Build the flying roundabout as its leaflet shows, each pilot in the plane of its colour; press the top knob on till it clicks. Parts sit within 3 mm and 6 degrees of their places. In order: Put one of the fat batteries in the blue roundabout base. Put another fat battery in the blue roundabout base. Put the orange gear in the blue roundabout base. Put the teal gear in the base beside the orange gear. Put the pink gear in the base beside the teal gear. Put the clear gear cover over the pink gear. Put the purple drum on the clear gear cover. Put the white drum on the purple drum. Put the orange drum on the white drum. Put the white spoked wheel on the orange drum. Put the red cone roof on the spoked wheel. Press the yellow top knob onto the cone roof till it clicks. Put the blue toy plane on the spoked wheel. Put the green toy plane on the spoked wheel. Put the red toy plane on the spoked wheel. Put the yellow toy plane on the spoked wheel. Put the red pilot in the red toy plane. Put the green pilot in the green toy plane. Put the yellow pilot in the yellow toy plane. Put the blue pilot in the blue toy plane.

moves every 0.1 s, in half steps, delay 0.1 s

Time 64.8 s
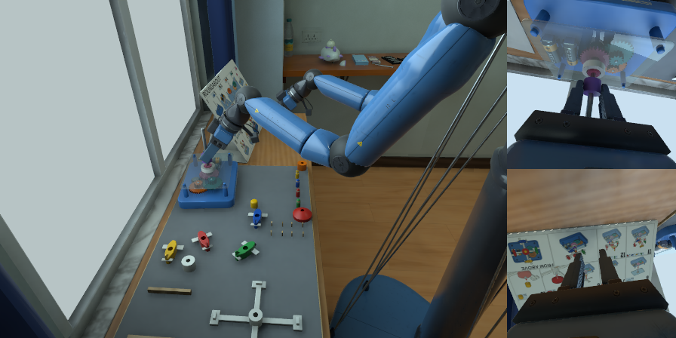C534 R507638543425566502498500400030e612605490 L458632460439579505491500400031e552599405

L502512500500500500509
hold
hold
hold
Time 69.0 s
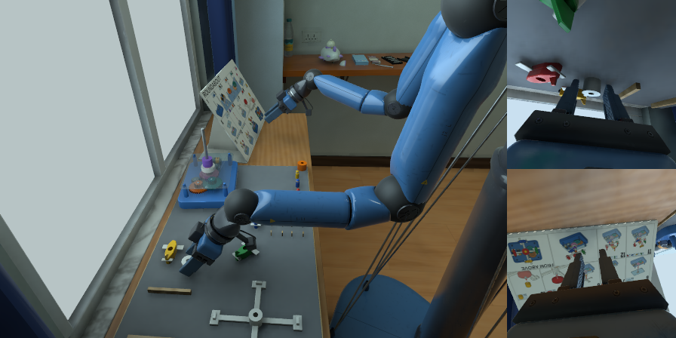C534 R507638543425566502498500400030e612605490 L454656379439579506491500400045e570608377

L502500500500500500461
hold
hold
hold
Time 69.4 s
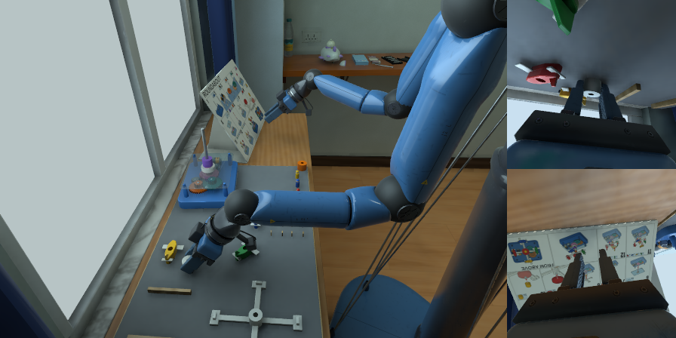C534 R507638543425566502498500400030e612605490 L454656379439579506491500400030e570608377

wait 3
L500482500
L500460506
L500440524
L502428544
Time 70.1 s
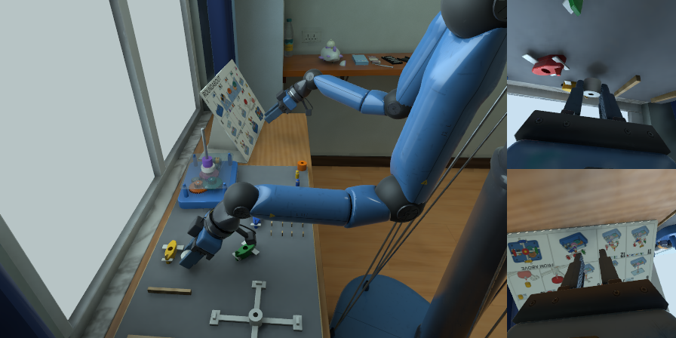C534 R507638543425566502498500400030e612605490 L454650380439579506491500400030e570608377

L502426562
L502430572
L503432576
L503434578
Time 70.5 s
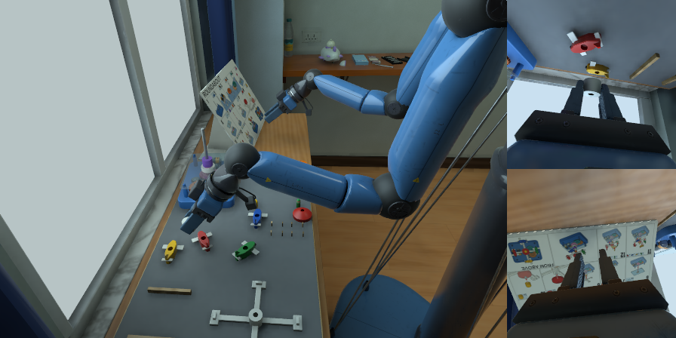C534 R507638543425566502498500400030e612605490 L455634394439579505491500400030e568608379

L503436580
L503438580
L503440582
L503442584
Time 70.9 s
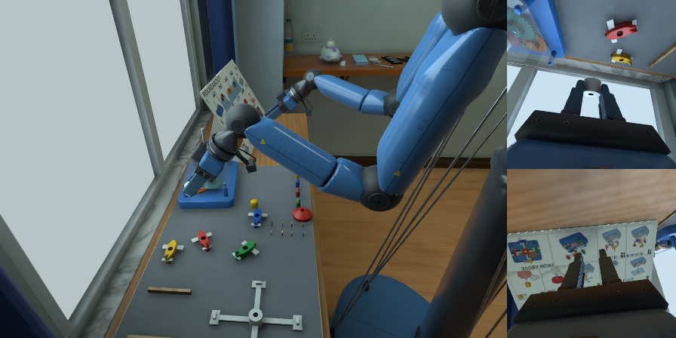C534 R507638543425566502498500400030e612605490 L456620411438579505491500400030e562606383

L505444586
L505448588
L503452588
L503454590
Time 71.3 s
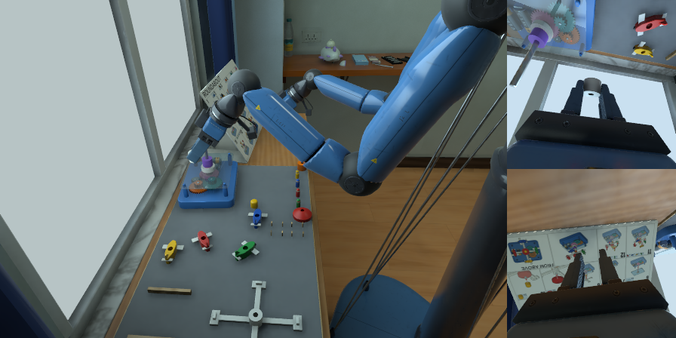C534 R507638543425566502498500400030e612605490 L457608431438579505491500400030e554603392

L505458592
L505462592
L505470584
L502480572
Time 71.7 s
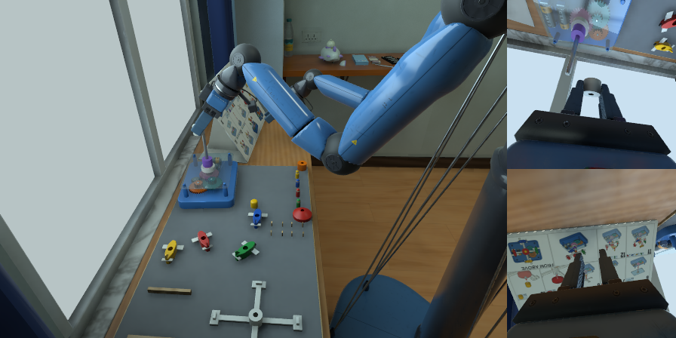C534 R507638543425566502498500400030e612605490 L457600451439579505491500400030e547597404

L502496548
L502508526
L500508510
hold
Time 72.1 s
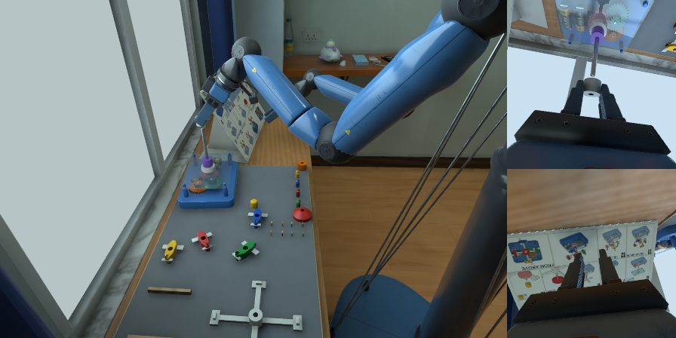C534 R507638543425566502498500400030e612605490 L458599460439579506491500400030e545594411

hold
hold
L502508500
L502516500
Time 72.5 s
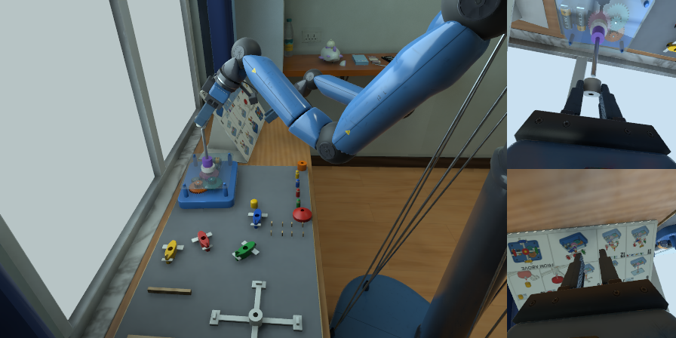C534 R507638543425566502498500400030e612605490 L458600460439579506491500400030e545594410

L502518498
L500514498
L500510498
L500508500
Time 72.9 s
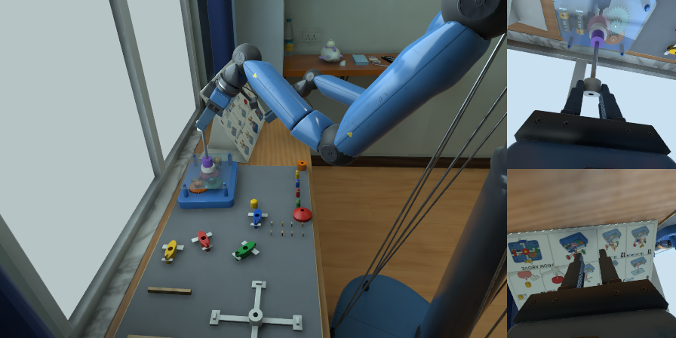C534 R507638543425566502498500400030e612605490 L458603460439579506491500400030e546595410

L500506500
hold
hold
hold
L502512500
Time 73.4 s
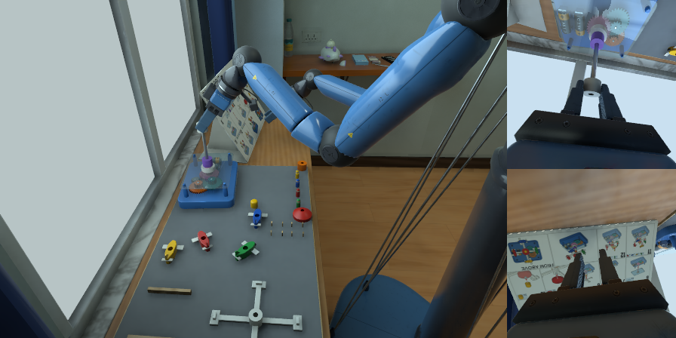C534 R507638543425566502498500400030e612605490 L458604460439579506491500400030e547595409

L502528500
L500546498
L500558498
L500562500
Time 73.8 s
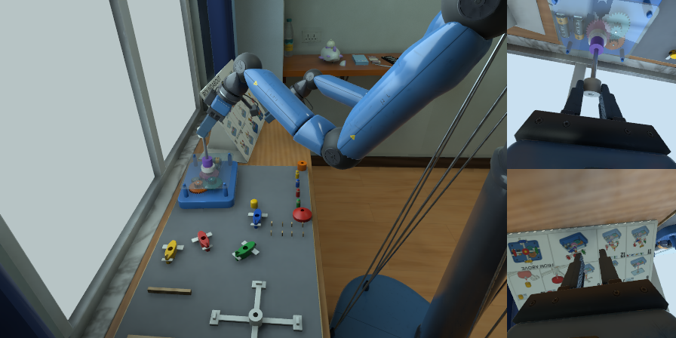C534 R507638543425566502498500400030e612605490 L458610460439579506491500400030e548596408

L502560500
L502554498
L500544498500500500500
L500534498
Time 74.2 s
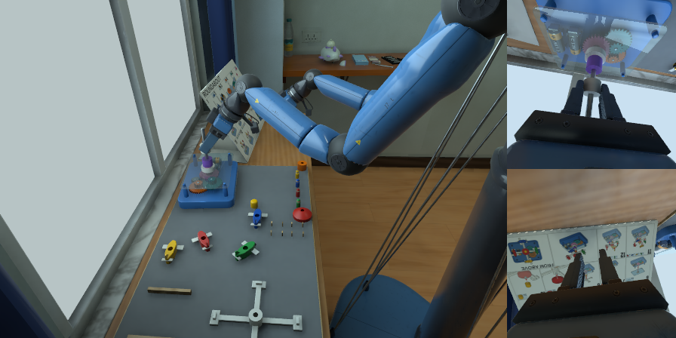C534 R507638543425566502498500400030e612605490 L458623460439579506491500400030e551598405

L502522500500500498510
hold
L500502498
hold
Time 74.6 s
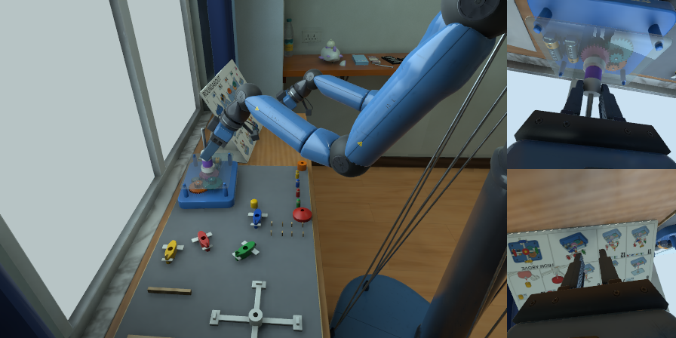C534 R507638543425566502498500400030e612605490 L458628460439579506491500400037e552599404

L500498500
hold
hold
hold
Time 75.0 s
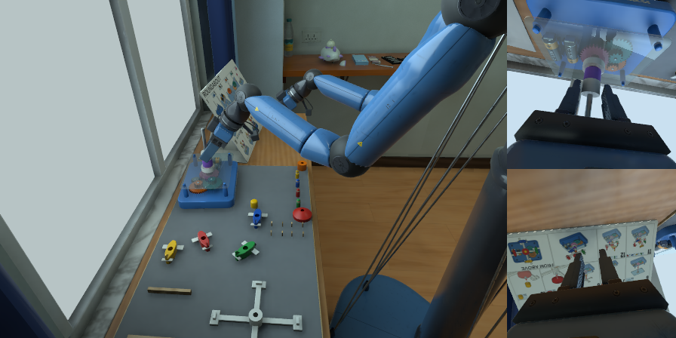C534 R507638543425566502498500400030e612605490 L458629460439579506491500400040e552599404

L500482500
L504466500
L522464504500506500500
L544474506498512500500
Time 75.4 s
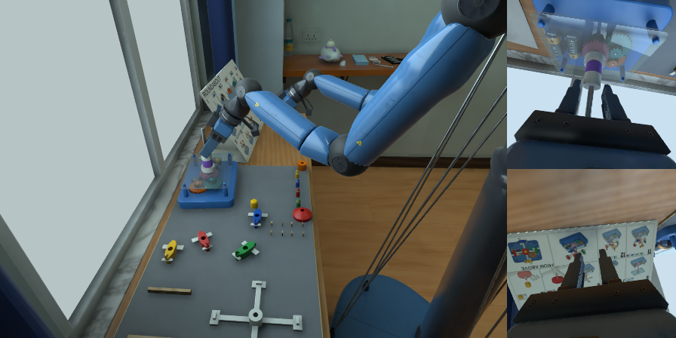C534 R507638543425566502498500400030e612605490 L459624460439579506490500400040e551599405

L568490510498516498500
L590504513500520496506
L600514517500524496500
L600520521498528496500
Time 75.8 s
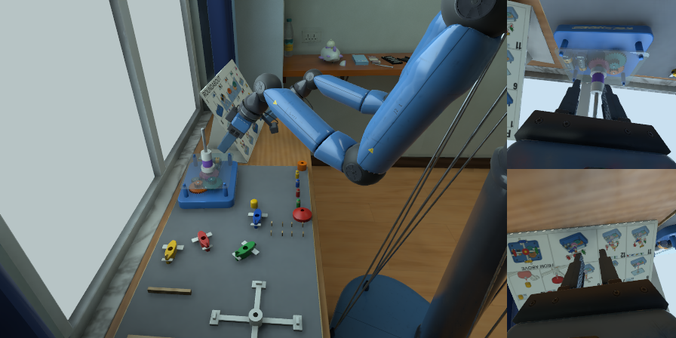C534 R507638543425566502498500400030e612605490 L475623463442580514477500403040e559602401

L598524527498530494500
L598528531498530494500
L596530531498528494500
L596530531498528492500
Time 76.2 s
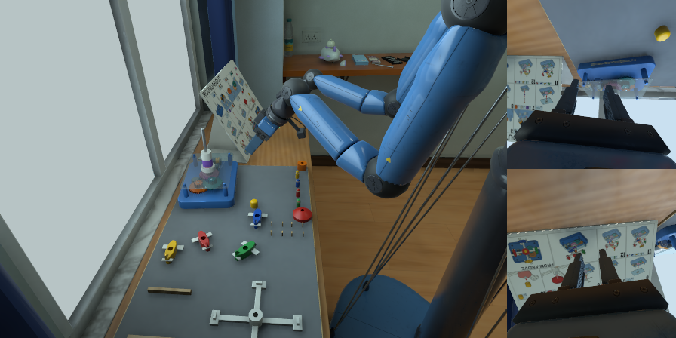C534 R507638543425566502498500400030e612605490 L497628469449583525456499410046e570606394

L596530531496528492500
L596532533496528494500
L594534535498530496500
L590536535498530496500
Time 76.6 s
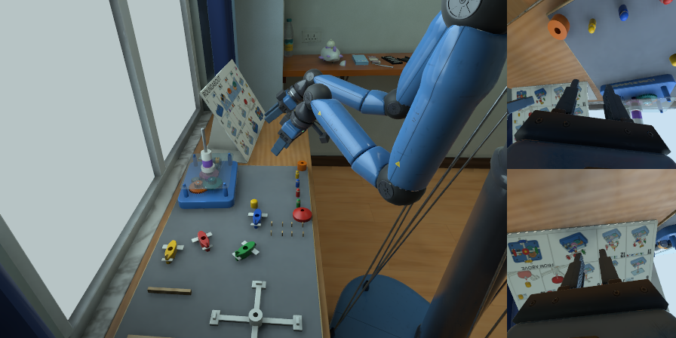C534 R507638543425566502498500400030e612605490 L518635476459585532438499422046e576608389

L578536533498526496500
L564536528500522498500
L540532518500514498500
L520524508500508498500
